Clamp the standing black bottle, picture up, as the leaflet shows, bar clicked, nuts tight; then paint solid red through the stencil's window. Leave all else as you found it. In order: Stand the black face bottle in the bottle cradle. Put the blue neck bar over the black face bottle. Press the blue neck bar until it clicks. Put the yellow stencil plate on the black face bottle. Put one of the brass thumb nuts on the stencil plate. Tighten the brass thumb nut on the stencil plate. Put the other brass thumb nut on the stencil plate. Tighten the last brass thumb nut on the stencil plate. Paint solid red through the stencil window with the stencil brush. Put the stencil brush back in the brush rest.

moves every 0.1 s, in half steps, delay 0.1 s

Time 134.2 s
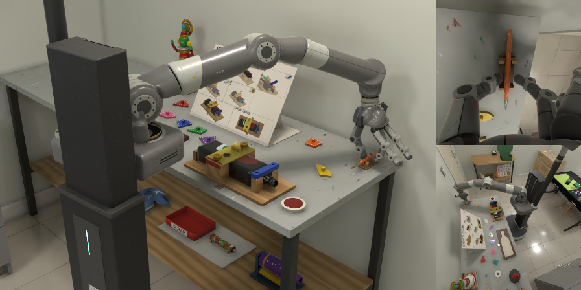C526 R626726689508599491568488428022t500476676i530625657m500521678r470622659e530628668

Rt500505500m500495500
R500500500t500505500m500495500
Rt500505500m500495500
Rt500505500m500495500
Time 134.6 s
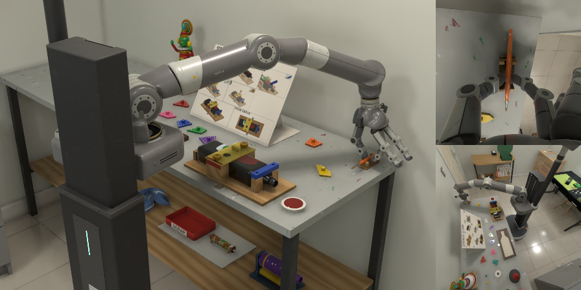C526 R626726689508599491568488428010t500482676i530625657m500515678r470622659e530628668

Rt500504499i500499501m500494498r500502498
Rt500513494i500494505m500479490r500499500
Rt500521489i500493506m500466481r500496503
Rt500524487i500492506m500463478r500493505
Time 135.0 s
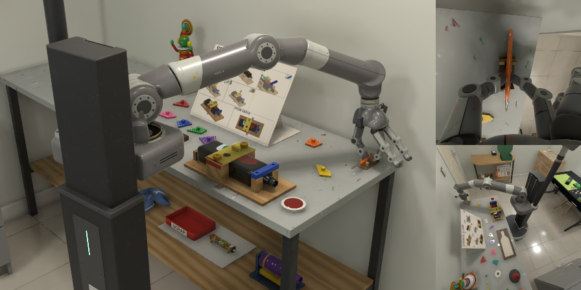C526 R627726689508599491568488428006t500484676i530622660m500513678r470619662e530628668

Rt500524488i500492506m500462478r500494504
R500496500i500492506r500496503
R498476499i500492505
R494458495502498499500i500492505r500501499
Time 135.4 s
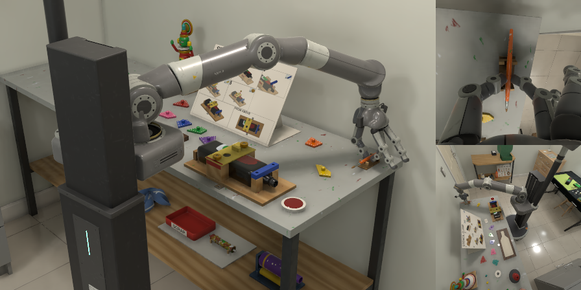C526 R626725688508599491568488428004t500485675i530612667m500513678r470607671e530628668

R481458485506494498500i500492505
R465470473510492499500i500492505
R454476465515490500500i500492505
R446480459518488499500
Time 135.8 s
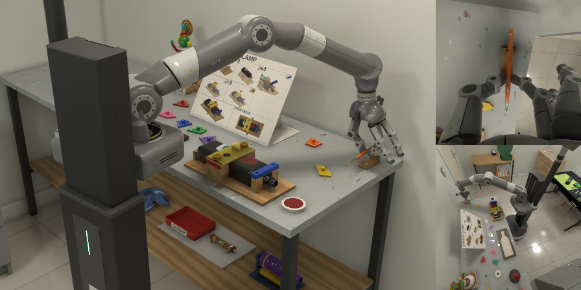C526 R621717684510600498572491431004t500485675i530602673m500513677r470604673e526614665

R439482455520484496500
R430480448522482496500
R420478440526482495500e460414393
R412478436527480494500e455422388
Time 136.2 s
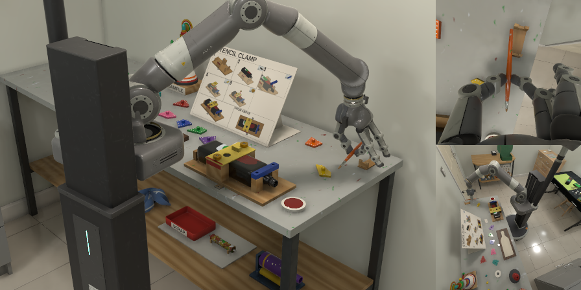C526 R607713674513598515580499440004t500485675i530598675m500513677r470603673e519592651

R411476432527478494500e449434405
R412478436527480494500e449448417
R417480439527482492500e451458427
R421480438526482490500e456466436
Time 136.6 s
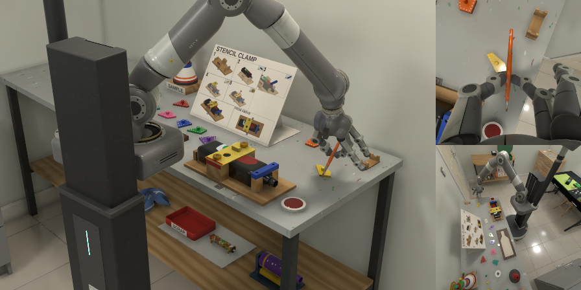C526 R587708661516592536588503453004t500485675i530598675m500513677r470603673e507577629

R422480440526482490500e459474439
R422482442526482490500e461484432
R422486442526482488500e464492427
R430494446526484488500
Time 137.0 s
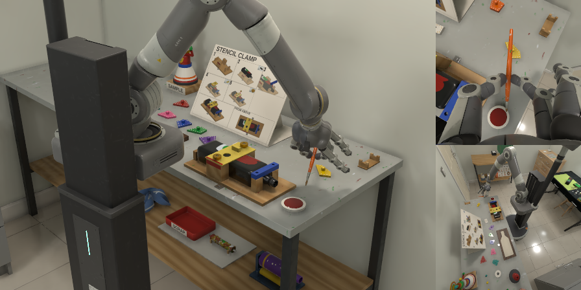C526 R570703648518582554594502466004t500485675i530598675m500513677r470603673e497570615

R451510462519490492500
R475522480510494497500
R492518494
R498506499502498501500
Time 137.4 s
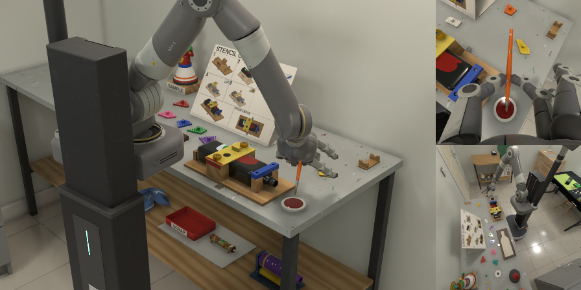C526 R561706641519575564596499473004t500485675i530598675m500513677r470603673e493571604

R500498500502500501500
hold
hold
hold
R501514502
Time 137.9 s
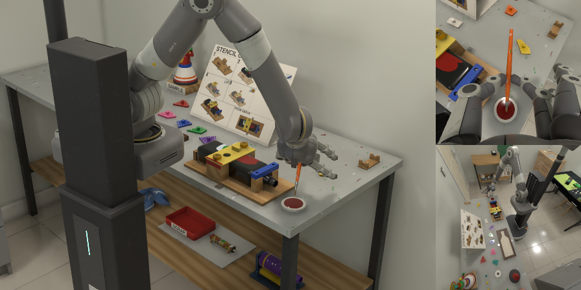C526 R561706641518574564596500473004t500485675i530598675m500513677r470603673e494572603

R499528504
R500532506
R499528504
R499516502
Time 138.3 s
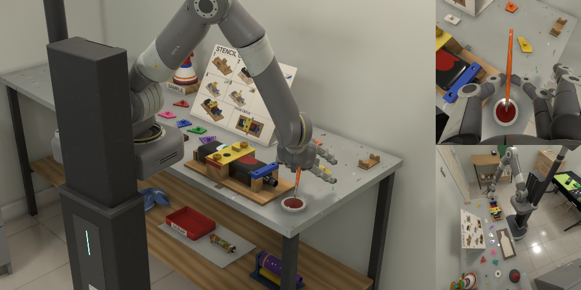C526 R561711642518574565596500473004t500485675i530598675m500513677r470603673e497575601

hold
R498500501
R498496501
R501480502
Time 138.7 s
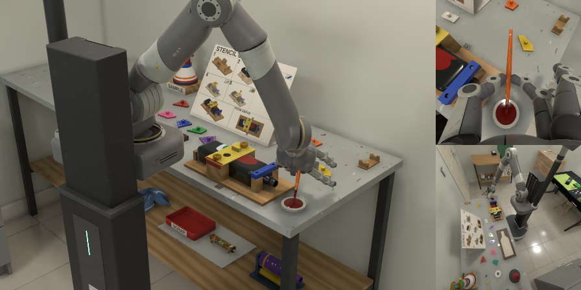C526 R560713642518574564596500473004t500485675i530598675m500513677r470603673e499576600

R499460502500498500500
R488444510500492500500
R477440521498486501500
R461446537499480502500
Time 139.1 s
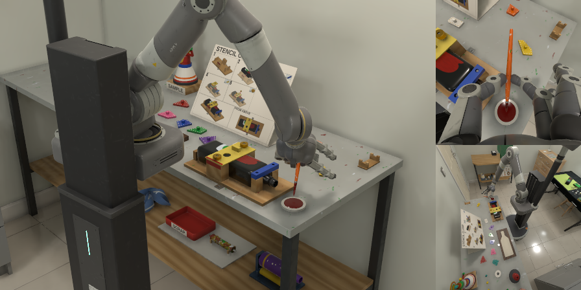C526 R559705643516574565597500475004t500485675i530598675m500513677r470603673e494571604

R445454547501474504500
R435464555503470503500
R431472556503470503500
R428476559503470503500
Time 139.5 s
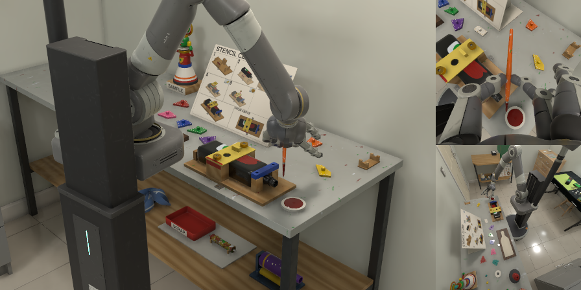C526 R548694653504575566600501493004t500485675i530598675m500513677r470603673e485564611

R426478559505470503500
R426480559507472504500
R424482560509472503500
R423484556509472503500
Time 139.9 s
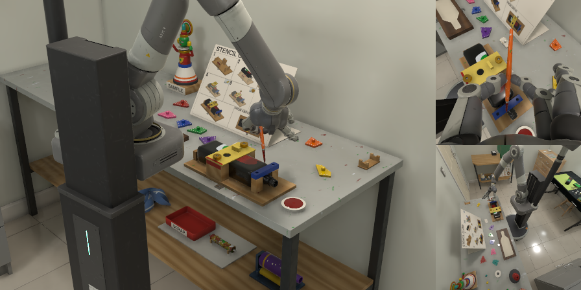C526 R531689666488573568599503515004t500485675i530598675m500513677r470603673e479561617

R422484554509472503500
R422486552511472503500
R421492550513474502500
R427506542513478502500e510504497
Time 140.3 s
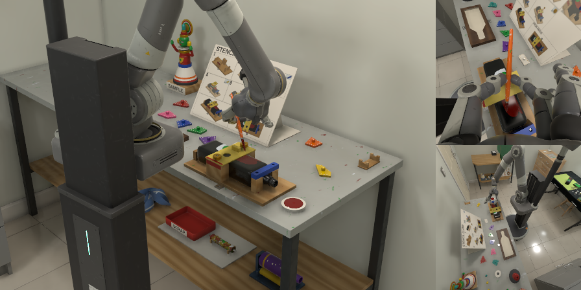C526 R513686678472568568593502536004t500485675i530598675m500513678r470603673e476559621

R437518533511482503500e526510490
R461530518507488502500e538516487
R483534507
R495522504502498499500
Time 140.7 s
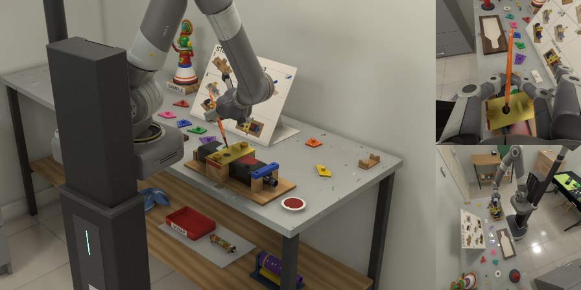C526 R500689685462562569588500548004t500485675i530598675m500513677r470603673e480561620

hold
R500500500
hold
hold
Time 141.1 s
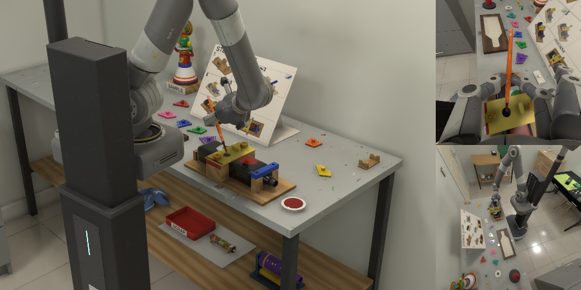C526 R499692686462562569587500549004t500485675i530598675m500513678r470603673e483562619

R501508489
R501516481
R499516488
R498512499
